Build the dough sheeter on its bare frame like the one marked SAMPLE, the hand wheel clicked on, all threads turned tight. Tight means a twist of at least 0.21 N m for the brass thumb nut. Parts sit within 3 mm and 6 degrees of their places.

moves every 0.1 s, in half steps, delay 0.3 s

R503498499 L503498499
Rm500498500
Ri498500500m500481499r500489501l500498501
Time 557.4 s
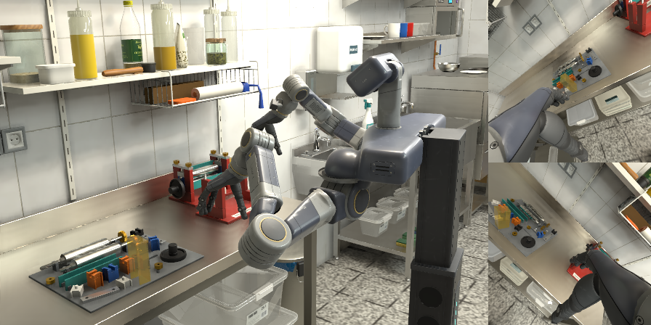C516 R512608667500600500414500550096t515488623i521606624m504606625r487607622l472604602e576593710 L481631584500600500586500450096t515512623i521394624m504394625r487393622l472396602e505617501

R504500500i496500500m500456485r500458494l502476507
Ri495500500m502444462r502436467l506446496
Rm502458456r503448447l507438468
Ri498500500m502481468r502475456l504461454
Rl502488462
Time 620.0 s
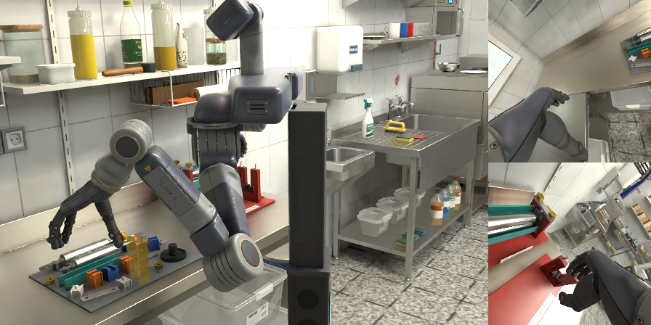C516 R483641774513599494540500591039t515520624i521574625m504574625r488575622l472577609e528565710 L418607487500600500598500480096t515512623i521394624m504394625r487393622l472396602e488617477

R421504424501476503500e472500509
R422508423500476504500e462504510
R421508424500474504500e462508510
R421508424500472504500e457508510
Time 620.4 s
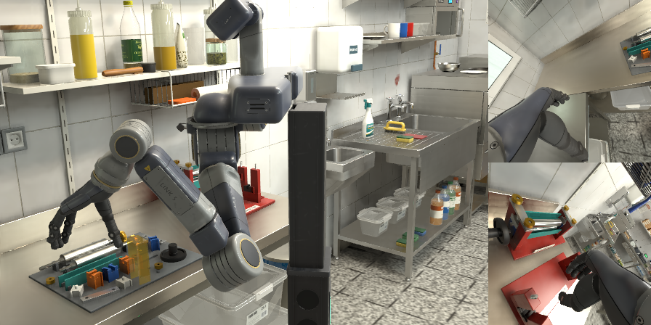C516 R465641757513599497524500597039t515520624i521574625m504574625r488575622l472577609e523564712 L417607487500600500598500480096t515512623i521394624m504394625r487393622l472396602e488617478

R421510424500472504500e448510509
R423512425498472503500e447512508
R423514425499472502500e440516507
R423514425500472504500e438518503
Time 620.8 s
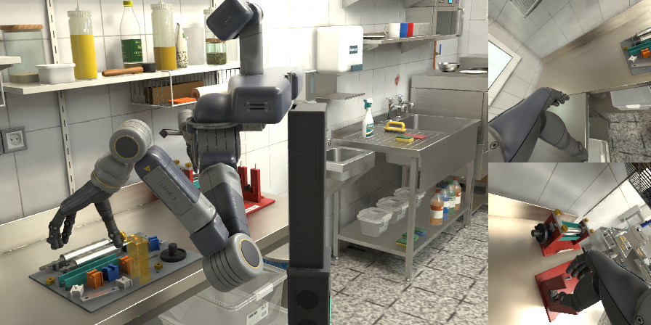C516 R447642741511599499505500600039t515520624i521574625m504574625r488575622l472577609e514565714 L417607487500600500598500480096t515512623i521394624m504394625r487393622l472396602e488617478

R423516425500474504500e433518500
R423516425500474504500e432520498
R423516425500472504500e428520493
R425518426498472503500e430522489
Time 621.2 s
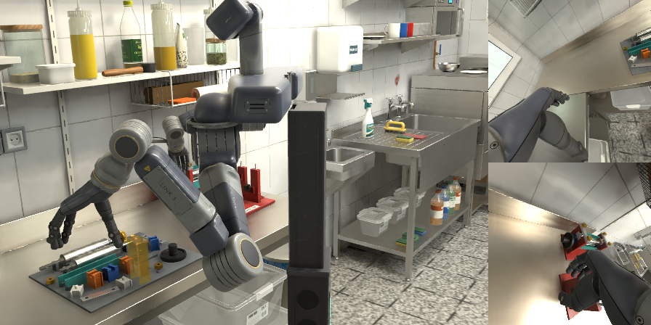C516 R429646725509600501484500599039t515520624i521574625m504574625r488575622l472577609e501568716 L417607487500600500598500480096t515512623i521394624m504394625r487393622l472396602e488617477

R425520426498472503500e428520484
R425522426498474503500e430526480
R424522428498474503500e431526476
R424522428498476503500e429524470
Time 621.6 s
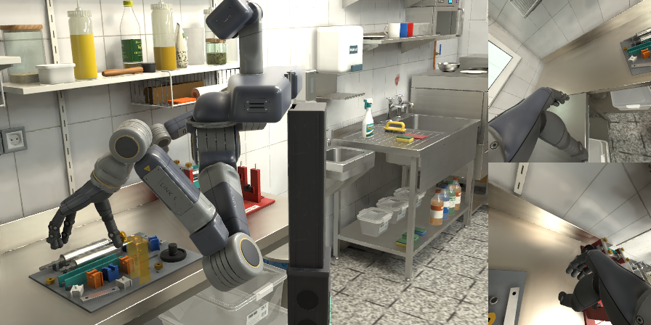C516 R411650709506600502464500593039t515520624i521574625m504574625r488575622l472577609e486572714 L417607487500600500598500480096t515512623i521394624m504394625r487393622l472396602e488617478

R425524426498476503500e430520466
R424524428500476504500e433526461
R426528429498478503500e435526457
R426530429498480503500e436526451
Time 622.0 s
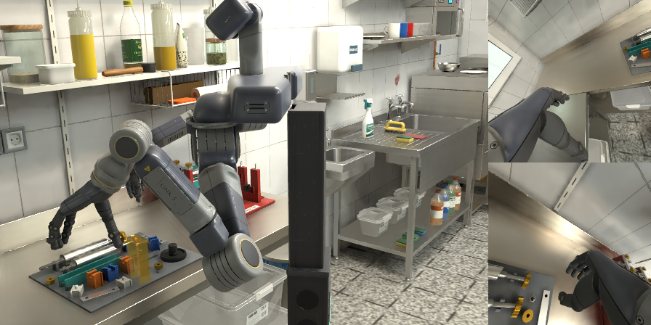C516 R394655693504600502447501585039t515520624i521574625m504574625r488575622l472577609e470578709 L417608487500600500598500480096t515512623i521394624m504394625r487393622l472396602e488617478

R427532430498480503500e437528445
R427536430498482503500e442528441
R432544435498486503500e442536432
R436548439499490502500e446538425
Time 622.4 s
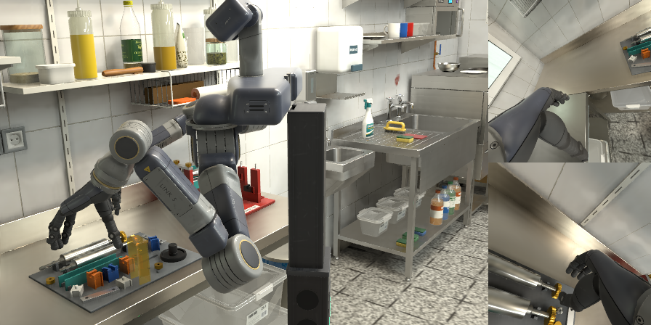C516 R377661677502600501433501574039t515520624i521574625m504574625r488575622l472577609e455583700 L417608487500600500598500480096t515512623i521394624m504394625r487393622l472396602e488617477

R452548456e460536433
R475548476e479534453
R492534493e492520477
R502514501
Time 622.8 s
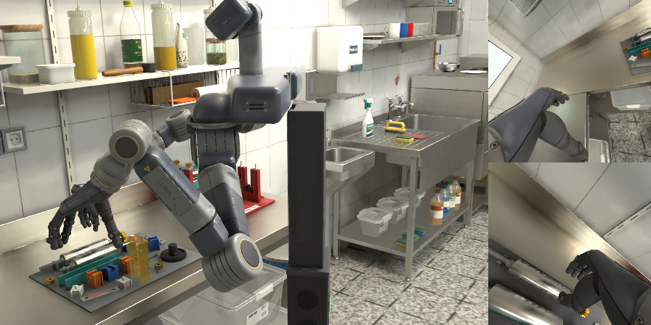C516 R361671663501600500425501566039t515520624i521574625m504574625r488575622l472577609e443590685 L417607487500600500598500480096t515512623i521394624m504394625r487393622l472396602e488617478

hold
R503498502
hold
Rt500494500i500506500m500506500r500506500l500506500
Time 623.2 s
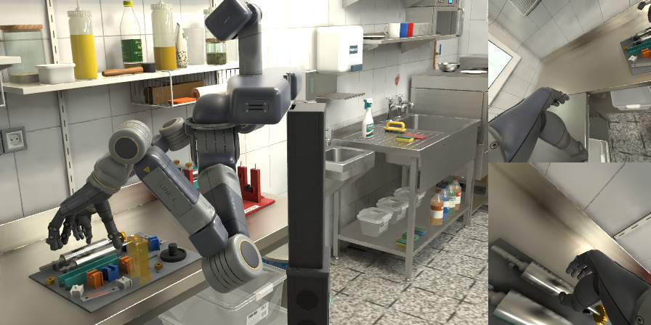C516 R357678659501600500425501566039t515520624i521574625m504574625r488575622l472577609e440594679 L417608487500600500598500480096t515512623i521394624m504394625r487393622l472396602e488617478

hold
hold
hold
hold
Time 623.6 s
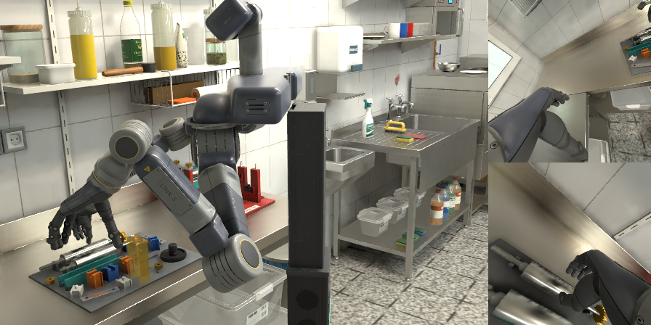C516 R357678659501600500425500566041t515519624i521574625m504575625r487576622l472578609e440594679 L417608487500600500598500480096t515512623i521394624m504394625r487393622l472396602e488617478

hold
R503508502499500502500
R504524500
R505536499499500502500
R503538499
